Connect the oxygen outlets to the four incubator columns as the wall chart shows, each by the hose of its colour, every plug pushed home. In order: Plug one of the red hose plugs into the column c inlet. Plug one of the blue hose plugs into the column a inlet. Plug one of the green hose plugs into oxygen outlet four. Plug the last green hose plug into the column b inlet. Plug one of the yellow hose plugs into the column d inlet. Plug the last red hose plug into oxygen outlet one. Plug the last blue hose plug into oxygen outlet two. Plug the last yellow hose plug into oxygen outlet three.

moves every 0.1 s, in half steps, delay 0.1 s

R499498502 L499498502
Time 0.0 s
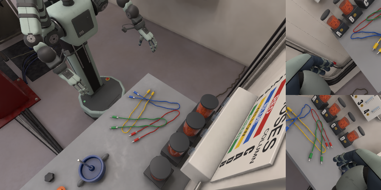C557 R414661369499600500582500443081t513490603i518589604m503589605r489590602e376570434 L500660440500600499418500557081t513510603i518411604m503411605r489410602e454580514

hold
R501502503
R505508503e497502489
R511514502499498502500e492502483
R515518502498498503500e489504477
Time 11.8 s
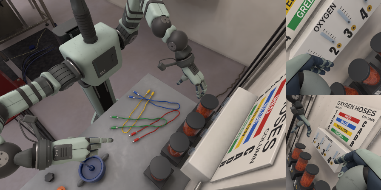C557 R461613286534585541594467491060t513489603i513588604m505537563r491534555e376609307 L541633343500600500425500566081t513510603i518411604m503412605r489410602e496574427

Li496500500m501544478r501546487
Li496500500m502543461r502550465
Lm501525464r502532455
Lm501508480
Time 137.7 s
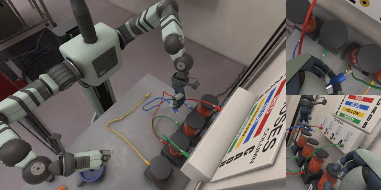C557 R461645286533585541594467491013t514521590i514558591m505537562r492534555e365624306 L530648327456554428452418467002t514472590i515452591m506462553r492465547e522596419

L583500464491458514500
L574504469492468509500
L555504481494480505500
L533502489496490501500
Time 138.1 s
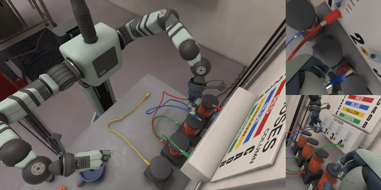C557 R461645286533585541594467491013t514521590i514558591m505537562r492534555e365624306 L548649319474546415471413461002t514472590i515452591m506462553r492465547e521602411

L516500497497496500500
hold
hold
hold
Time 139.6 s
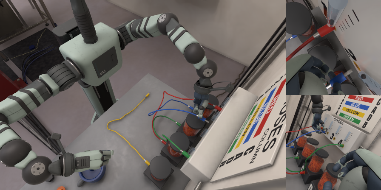C557 R461645286533585541594467491013t514521590i514558591m505537562r492534555e365624306 L551649318476545414472412462002t514472590i515452591m506462553r492465547e522603410

hold
hold
hold
hold
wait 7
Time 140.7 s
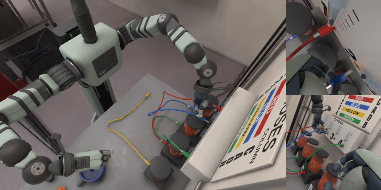C557 R461645286533585541594467491013t514521590i514558591m505537562r492534555e365624306 L551649318476545414472412462002t514472589i515452591m506462553r492465547e522603410

hold
hold
hold
hold
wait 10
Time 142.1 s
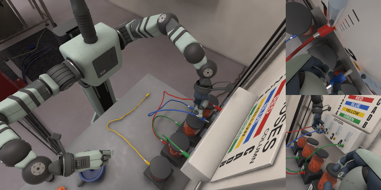C557 R461645286533585541594467491013t514521590i514558591m505537562r492534555e365624306 L551649318476545414472412462002t514472589i515452591m506462553r492465547e522603410

hold
hold
hold
hold
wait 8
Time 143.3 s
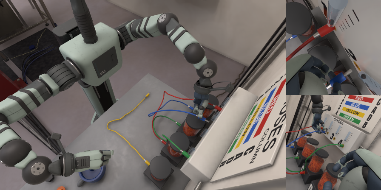C557 R461645286533585541594467491013t514521590i514558591m505537562r492534555e365624306 L551649318476545414472412462002t514472589i515452591m506462553r492465547e522603410

hold
hold
hold
hold
hold
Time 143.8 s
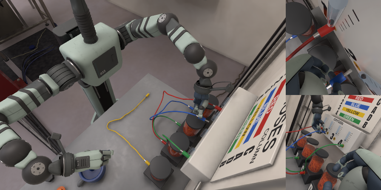C557 R461645286533585541594467491013t514521590i514558591m505537562r492534555e365624306 L551649318476545414472412462002t514472589i515452591m506462553r492465547e522603410

hold
hold
hold
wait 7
L500500503
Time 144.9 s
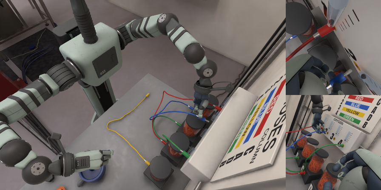C557 R461645286533585541594467491013t514521590i514558591m505537562r492534555e365624306 L551649318476545414472412462002t514472589i515452591m506462553r492465547e522603410

L501500502
L504502499
L507502499
L507502499
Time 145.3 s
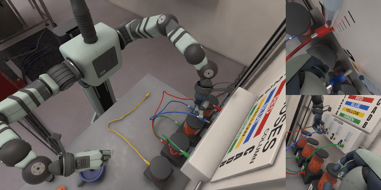C557 R461645286533585541594467491013t514521590i514558591m505537562r492534555e365624306 L552649317476545414472412462002t514472589i515452591m506462553r492465547e521603408

L506500498
L506500498
L507498499500498500500
L507498499
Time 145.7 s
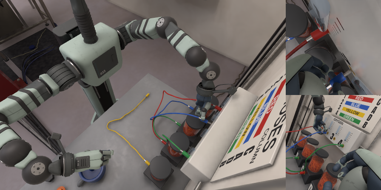C557 R461645286533585541594467491013t514521590i514558591m505537562r492534555e365624306 L553650315476545414472412461002t514472589i515452591m506462553r492465547e520605406

L507496502
L508496503
hold
L505498503
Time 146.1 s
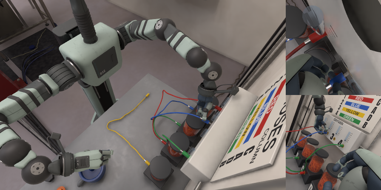C557 R461645286533585541594467491013t514521590i514558591m505537562r492534555e365624306 L554649315476545414472412461002t514472589i515452591m506462553r492465547e519606404

hold
hold
hold
hold
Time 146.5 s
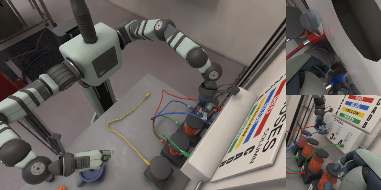C557 R461645286533585541594467491013t514521590i514558591m505537562r492534555e365624306 L554649315476545414472412461002t513472590i515452591m506462553r492465547e518606404

L507498502
L510498496
L513498494
L516496491
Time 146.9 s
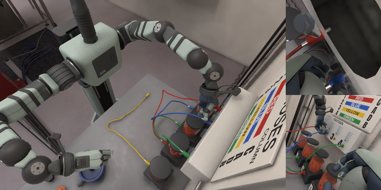C557 R461644286533585541594467491013t514521590i514558591m505537562r492534555e365624306 L555649314476545414472412461002t513472589i515452591m506462553r492465547e517607401

L518498490
L516500491t505485492r500499499
L512498495
hold
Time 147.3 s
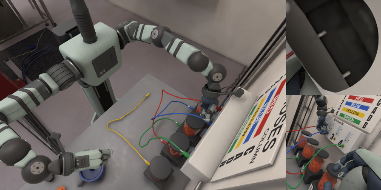C557 R461644286533585541594467491013t514521590i514558591m505537562r492534555e366624306 L557649313476545414473412461002t512471589i515451591m506462553r492464547e515611398

L510500496
hold
hold
hold
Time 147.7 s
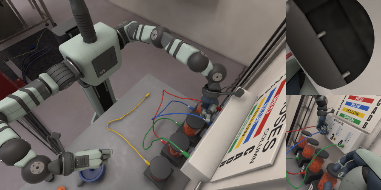C557 R461644286533585541594467491013t514521590i514558591m505537562r492534555e366624306 L557649313476545414473412461002t512471589i515451591m506462553r492464547e515611397

L504500502t503490495i502511494
L500500506t501498499i501503499
L497500505t500501500i500499500
L495498507
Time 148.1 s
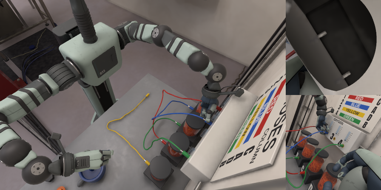C557 R461645286533585541594467491013t514521590i514558591m505537562r492534555e366624306 L557649313476545414472412461003t511473589i515450592m506462553r492464547e516609399

Lt500501500
L495498507i500499500
Lt500504500i500497500
L497498508t501508501i499492500m500501503r500501503
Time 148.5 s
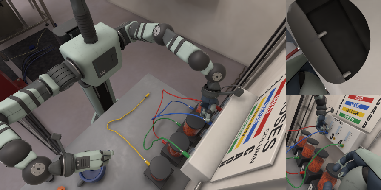C557 R461645286533585541594467491013t514521590i514558591m505537562r492534555e365624306 L557649313476545414472412461006t511474589i515448592m506462553r492464547e516608400

L498496515t502506501i499492499m500501506r500502505
L501490523t502502501i499496500m500501506r500502506
L502482533m500500505r500501505
L502476538m500500504r500501504
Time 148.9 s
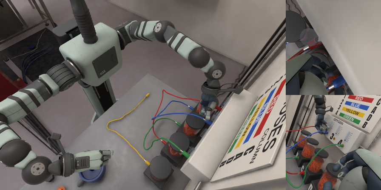C557 R461645286533585541594467491013t514521590i514558591m505537562r492534555e365624306 L557647317476545414472412461014t513479590i514442592m506464560r492466553e518605404

L503472540
L502472536
L500482521
hold
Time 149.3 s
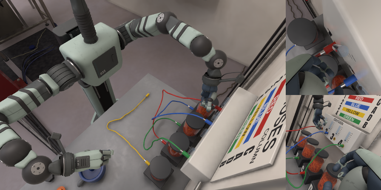C557 R461645286533585541594467491013t514521590i514558591m505537562r492534555e365624306 L558642323476545414472412462014t514479590i514442592m506464562r492467555e520601410

hold
L500500506
hold
hold
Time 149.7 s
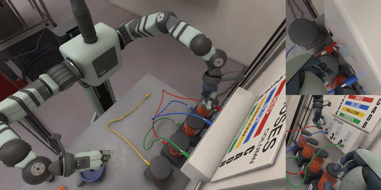C557 R461645286533585541594467491013t514521590i514558591m505537562r492534555e365624306 L558642323476545414472412461013t514479590i514442592m506464562r492467555e520601410

R500498506e506508495 L498500507500502500500
R505502514 L492500515502506499500
R512508526500502500500 L486498526506512495500
R524516548500504503500 L473498545511526488500
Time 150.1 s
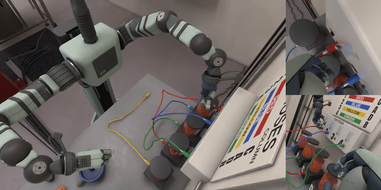C557 R462646288533585541594467491013t514521590i514558591m505537562r492534555e365626306 L556642325473547416469413461013t514479590i514442592m506464562r492467555e521599412

R534524569500508503500 L465500566514538480500
R544532589500510506500 L464500580519550473500e498462549
R550538600500512506500 L468500584520556469500e491462548
R552544598500514506500 L476502582518560466500
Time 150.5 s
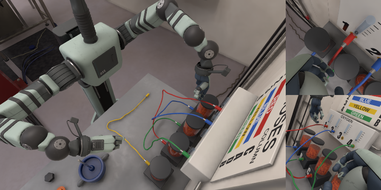C557 R471652305532586539595472485013t514521590i514558591m505537562r492534555e365627306 L549642340458563435441426466014t514479590i514442592m506464562r492467555e520591423

R550550597502514506500 L486504581512560463500
R549550598502514506500 L496504581507560462500
R549552598502516509500 L502504584504560462500
R546554598502516509500e586460480 L507504584498560462500
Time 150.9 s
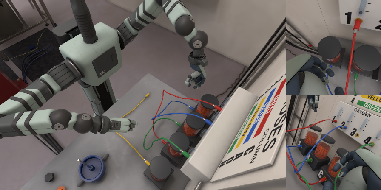C557 R482664325531588536594477474013t514521590i514558591m505537562r492534555e375620303 L547644358455580459414449495014t514479590i514442592m506464562r492467555e519584440

R543558595502516509500 L512504583494560463500
R541560595502516509500 L515506580490562464500
R538562595502518509500 L516506579485562465500
R534564593504518507500 L519504576481560466500
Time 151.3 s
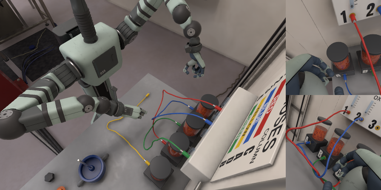C557 R492677345529589534591485462013t514521590i514558591m505537562r492534555e401611301 L551645375463589472411475537014t514479590i514442592m506464562r492467555e521587464

R528566593504518507500 L519502571477560467500e528582617
R521568591505520509500e680476571 L521502564473560473500e537612606
R515568590505520509500e680482602 L523502560472560474500e533624589
R506568588506520510500e669492631 L522500555470560478500e523618568
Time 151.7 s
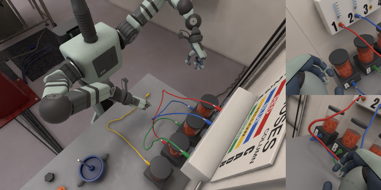C557 R497692364528590533586492449013t514521590i514558591m505537562r492534555e438605316 L556646389470590469433503574014t514479590i514442592m506464562r492467555e527608486

R492568584506520510500e649512646 L519496549469558482500e511600546
R478564578505518509500e621528650 L518494545470554484500e507570526
R472556568504514505500e592542635 L516492539473550487500
R473540548503508503500e558548590 L511490528479538492500
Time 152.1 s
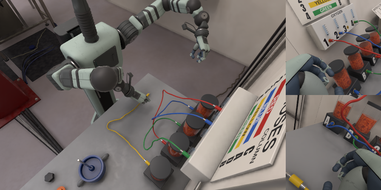C557 R494705381527591533579499439013t514521590i514558591m505537562r492534555e464610345 L561646399466586462468527591014t514479590i514442592m506464562r492467555e528624494

R478524530e532538552 L506492519488524495500
R488512513501504502500e515520527 L501494507494512500500
R493504504
R496500501 L497498500500502500500
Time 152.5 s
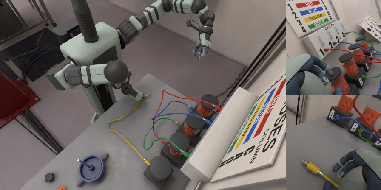C557 R492709385526591533578500437013t514521590i514558591m505537562r492534555e469615353 L562645401463585461479533592014t514479590i514442592m506464562r492467555e529624493

hold
hold
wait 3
R495498497 L495498497
L493498495
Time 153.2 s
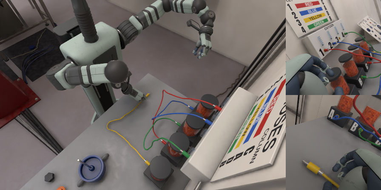C557 R492709385526591533578500437013t514521590i514558591m505537562r492534555e469615353 L562645401463585461479533592014t514479590i514442592m506464562r492467555e529624493

hold
R494500500
hold
hold
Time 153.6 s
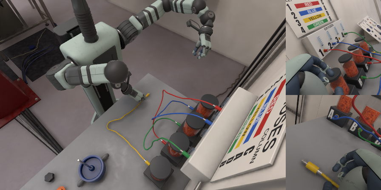C557 R491709384526591533578500437013t514521590i514558591m505537562r492534555e469615353 L562645401463585462479533592014t514479590i514442592m506464562r492467555e529624493

R501500502
R507504505
R514508509
R522512513500502500500
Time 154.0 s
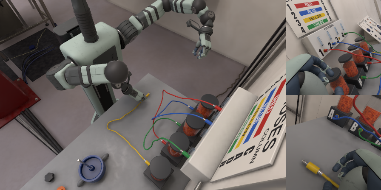C557 R493709385526591533578500437013t514521590i514558591m505537562r492534555e469616353 L562645401463585461479533592014t514479590i514442592m506464562r492467555e529624493

R527518516
R526520517502502499500e508532501
R519520513e508538491
R511518509e506538489
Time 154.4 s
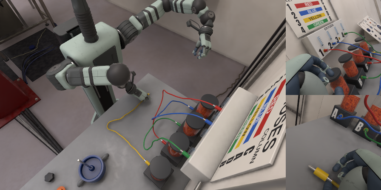C557 R498713388527591533577500436013t514521590i514558591m505537562r492534555e471621352 L562645401463585461479533592014t514479590i514442592m506464562r492467555e529624493

R504514505e505528493
R500508503e503516500
Re501508502
hold
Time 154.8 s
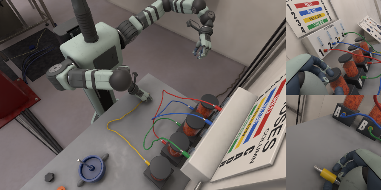C557 R500716389527591533577500436013t514521590i514558591m505537562r492534555e471625351 L562645401463585462479533592014t514479590i514442592m506464562r492467555e529624493

hold
R497500500500500500500
Rt500503500i500497500
Rt501504500i501495500
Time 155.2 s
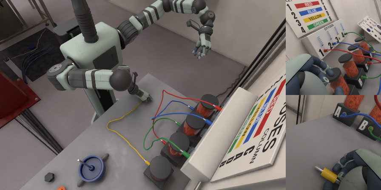C557 R500716389527591533577500436013t514521590i514558591m505536562r492534555e471625351 L562645401463585461479533592014t514479590i514442592m506464562r492467555e529624493

Rt501504500
Ri500495500
Rt500502500i500495500
Rt500502500i500495500
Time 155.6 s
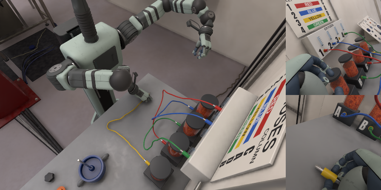C557 R500716389527591533577500436006t515525590i515552591m505536562r492534555e471625351 L562645401463585461479533592014t514479590i514442592m506464562r492467555e529624493

Rt500499500i501495500
Rt500503498i501496497m500500499
Rt501511495i502490494m500500497r500500498
Rt502517491i503486490
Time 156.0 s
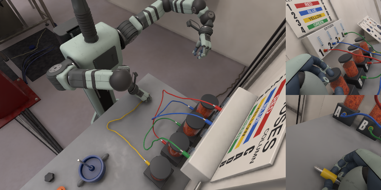C557 R500716389527591533577500436004t515526590i516548591m505537562r492534555e471625351 L562645401463585461479533592014t514479590i514442592m506464562r492467555e529624493

Ri503487492m500500497r500500497
Rt502517492i503485491m500500497
R497496500t502516492r500500498
R497494500m500500497r500500498
